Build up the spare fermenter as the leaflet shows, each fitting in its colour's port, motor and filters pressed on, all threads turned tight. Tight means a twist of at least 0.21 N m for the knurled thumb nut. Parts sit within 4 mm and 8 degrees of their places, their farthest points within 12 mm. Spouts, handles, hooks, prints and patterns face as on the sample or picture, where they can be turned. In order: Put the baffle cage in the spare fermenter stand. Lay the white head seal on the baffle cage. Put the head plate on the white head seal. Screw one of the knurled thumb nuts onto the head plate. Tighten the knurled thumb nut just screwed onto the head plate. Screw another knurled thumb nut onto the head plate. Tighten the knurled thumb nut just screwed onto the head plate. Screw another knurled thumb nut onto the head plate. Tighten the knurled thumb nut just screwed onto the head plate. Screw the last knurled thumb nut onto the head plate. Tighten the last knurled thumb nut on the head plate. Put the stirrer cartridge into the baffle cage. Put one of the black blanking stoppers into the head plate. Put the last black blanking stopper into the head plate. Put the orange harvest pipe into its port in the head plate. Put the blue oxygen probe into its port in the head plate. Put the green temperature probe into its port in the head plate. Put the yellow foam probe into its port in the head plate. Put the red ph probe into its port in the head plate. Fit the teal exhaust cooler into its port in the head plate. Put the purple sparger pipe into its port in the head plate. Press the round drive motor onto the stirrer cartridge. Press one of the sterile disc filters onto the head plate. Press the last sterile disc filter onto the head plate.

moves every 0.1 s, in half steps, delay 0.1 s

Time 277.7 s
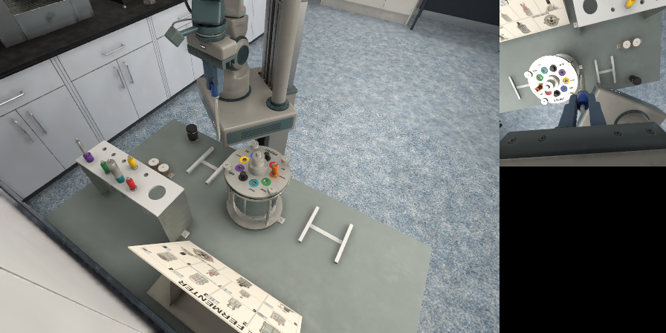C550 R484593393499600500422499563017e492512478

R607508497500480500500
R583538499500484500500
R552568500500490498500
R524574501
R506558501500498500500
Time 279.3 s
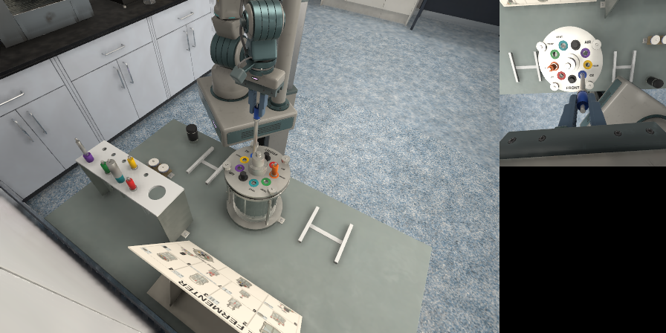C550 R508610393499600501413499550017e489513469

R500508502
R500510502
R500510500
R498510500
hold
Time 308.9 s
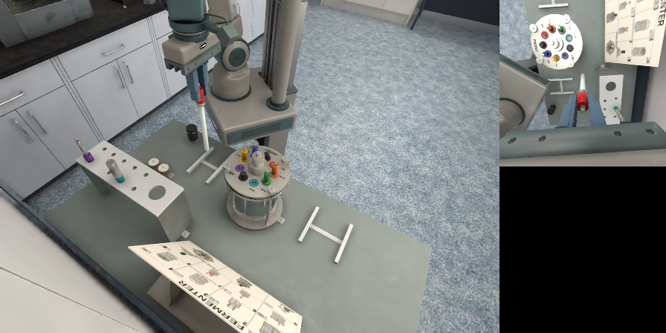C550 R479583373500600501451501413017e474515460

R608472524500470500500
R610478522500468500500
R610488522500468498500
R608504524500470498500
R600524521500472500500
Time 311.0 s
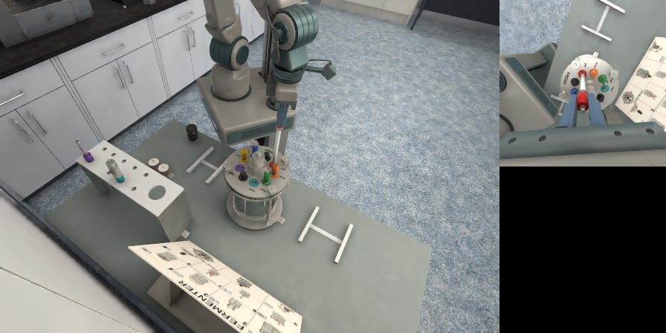C550 R523610383500600501493501400017e474518448

R502508500
R502510500
R500510500
R498510500
R498510500
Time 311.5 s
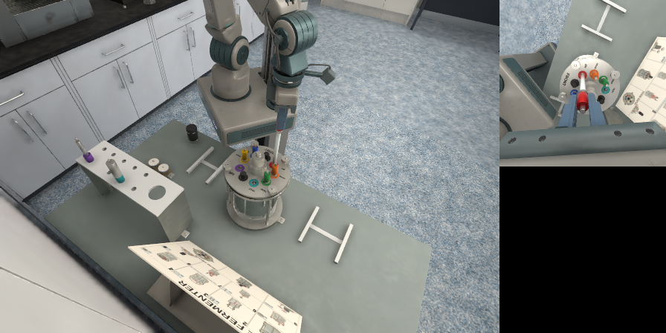C550 R524612383500600501493501400017e474518446

hold
hold
hold
R498528500
R500556500
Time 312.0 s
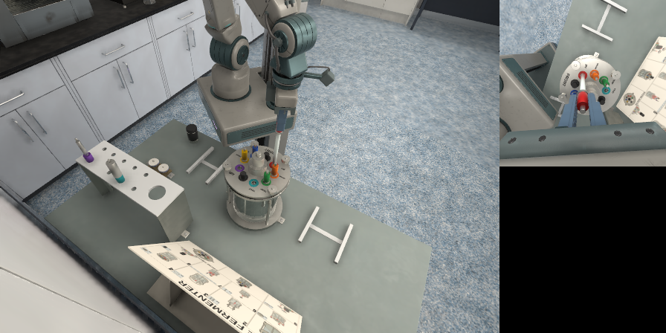C550 R524613383500600501493501400017e474518445

R500572500
R498576500
R498576500
R498578500
R498578500
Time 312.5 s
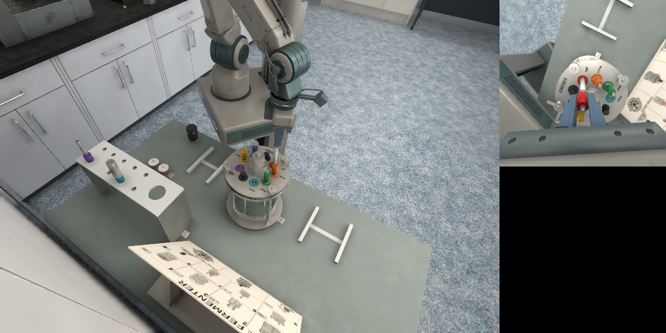C550 R524629383500600501493501400017e472523436

R498576500
R498566500
R498556500
R498546500
R498536500
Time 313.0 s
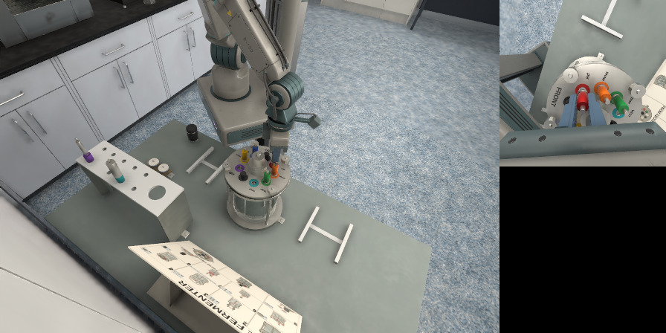C550 R524645384500600501493501400017e473528425

R498522500
hold
hold
R498508500
R498502500500500500510
R498502500500500500507
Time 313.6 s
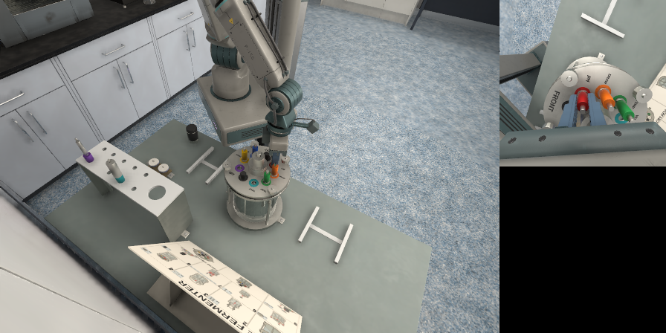C550 R524648384500600501493501400017e474530423

R498496498
R500470500
R500440500
R500412502
R500396502500500500515
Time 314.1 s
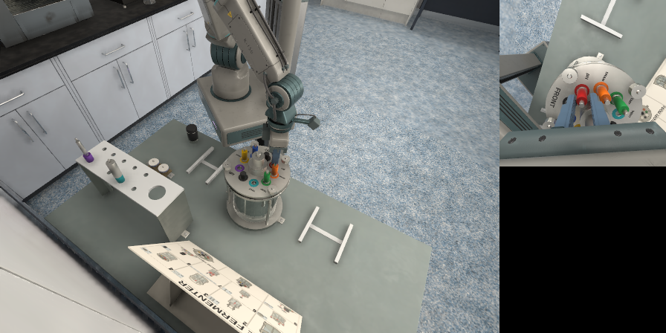C550 R523643383500600501493501400024e473527427

R500388500
R494390499
R468408497
R437434491e490482555
R407466488
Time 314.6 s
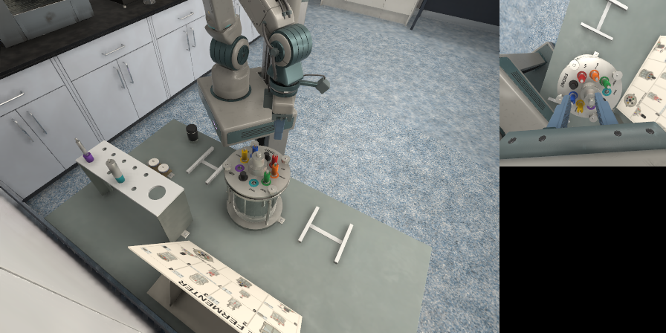C550 R521616383500600500493500400039e473518446

R391490486
R385500486
R385500486
R385500486500498502500
R385500486
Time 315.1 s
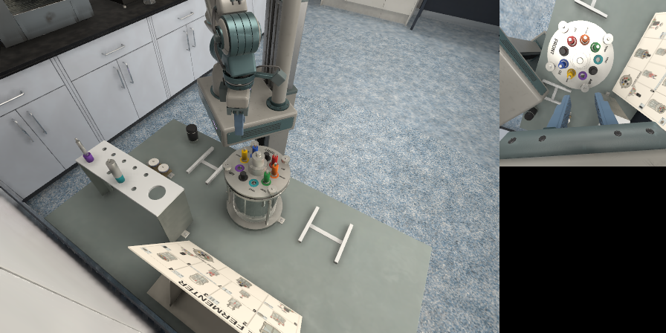C550 R494612380501600501493501400039e468517455

R385500486
R385500486
R387500486
R387502486
R387502486
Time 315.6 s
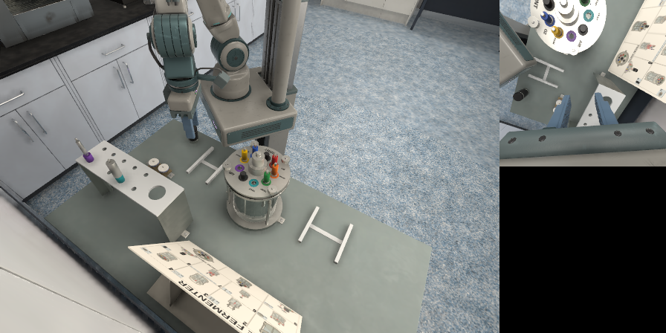C550 R465612376500600501494501400039e458519456

R387500486500498500500
R385500486
R385500486
R387500486500500502500
R387502486e441538488
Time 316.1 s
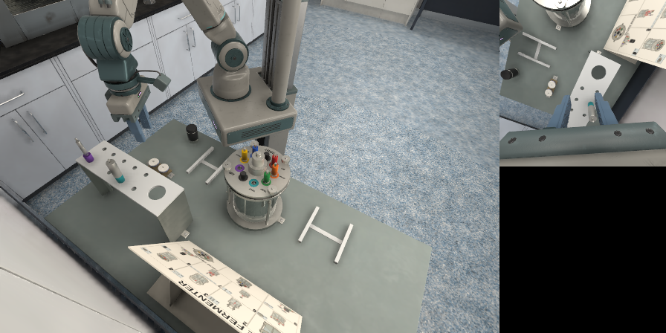C550 R435612372501600501495501400039e443525454

R389508486
R397522487
R433556491
R472592497
R496608500
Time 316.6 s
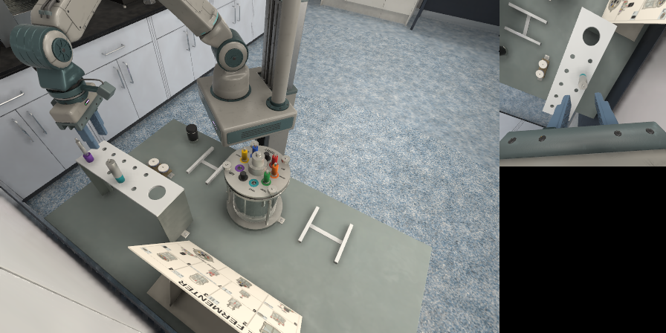C550 R409617368501600501495501400039e429536450

R502602500
R500586500
R500572500
R502560500
R502552500
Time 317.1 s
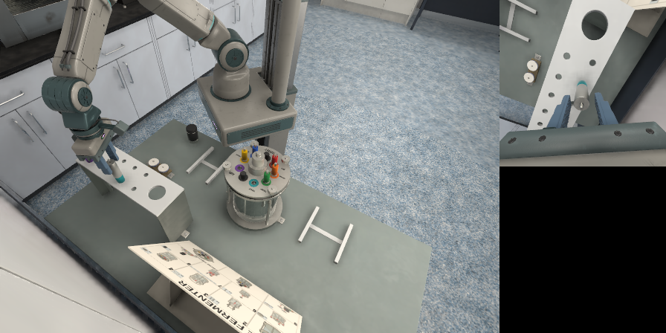C550 R408642368500600501495501400039e423544445

R500530500500498500500
R500510500
hold
hold
hold
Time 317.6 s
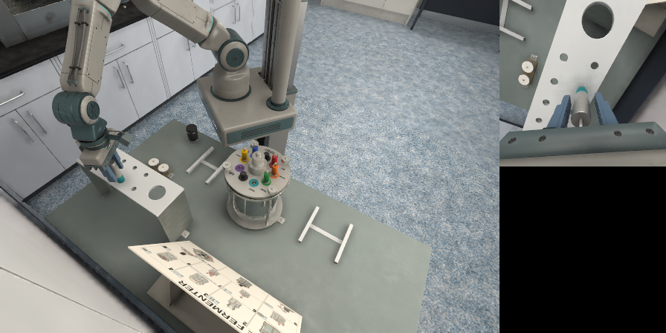C550 R409649368500600501496501400039e421547443

R502500502
R502500504500500500461
hold
R500500502
hold
hold
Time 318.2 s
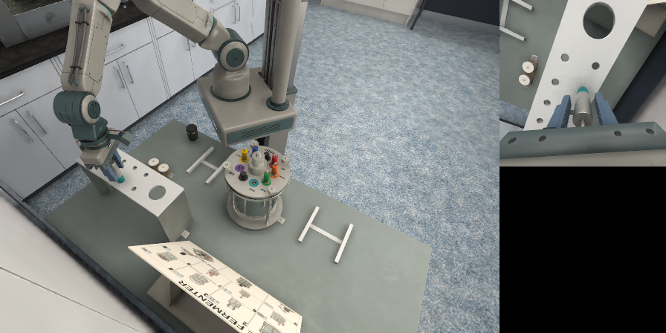C550 R409649369500600501496501400039e421546443

hold
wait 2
R500494500
R500472500
R500442500
R500414502
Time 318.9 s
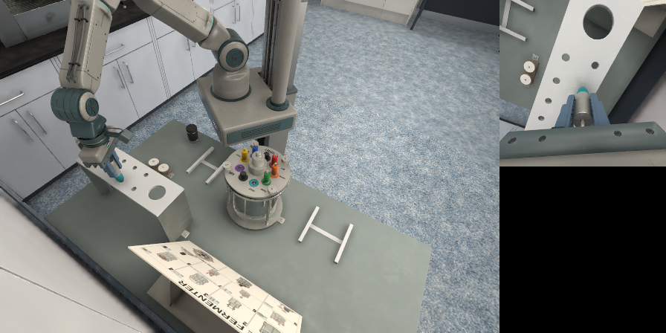C550 R409645369500600501496501400023e422545444

R504398500
R522400500e530464523
R549412497500498500500
R579444498500494500500
R603472497500492500500
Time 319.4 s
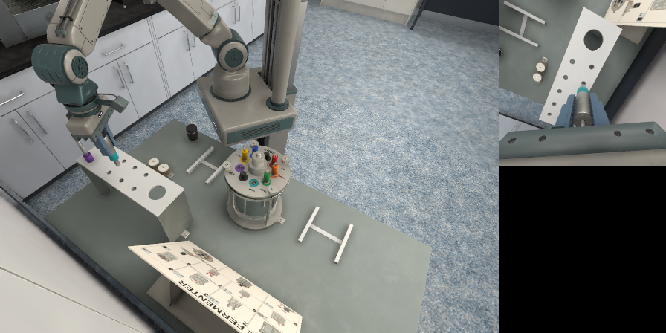C550 R415622369500600501497501400023e429536450

R613488496500492500500
R613490496500492500500
R613490496500492498500
R613488498500492498500
R613488496500492500500
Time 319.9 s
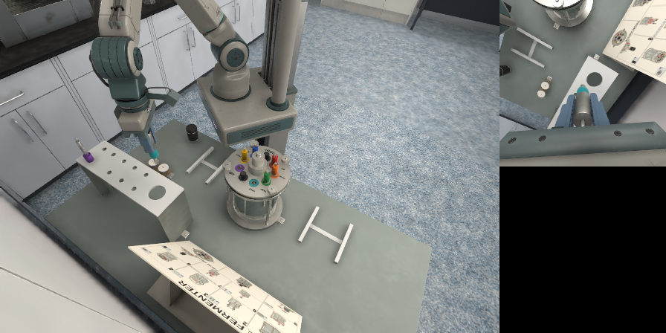C550 R444619368500600501504501400023e441528449

R613488496500492500500
R611488496500490500500
R611490498500490498500
R611490498500492498500
R613488496500492500500
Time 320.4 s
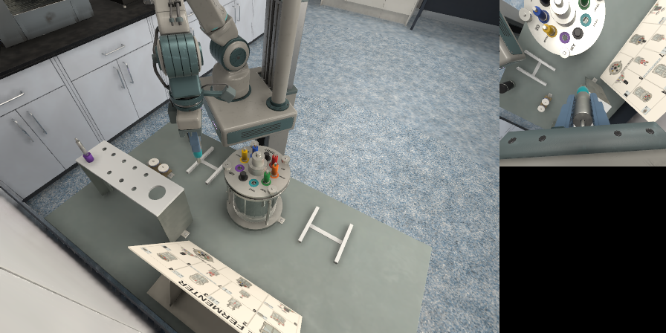C550 R473616367500600501512501401023e452524446

R613490496500492500500
R611494496500492500500
R607508497500492500500
R597528496500494500500e518518450
R563562499500496498500e506526446
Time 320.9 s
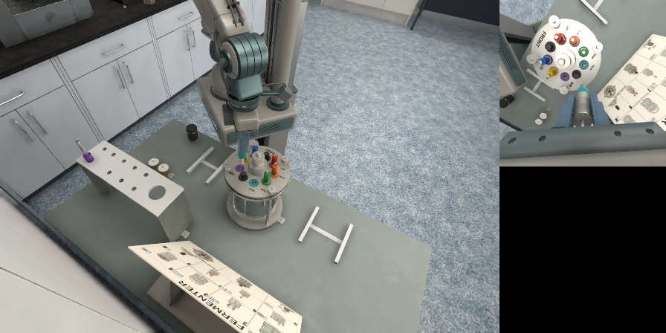C550 R502616366499600501519501402023e461524437

R526586499e497530451
R504582500e494526461
R500560502
R498532502
hold
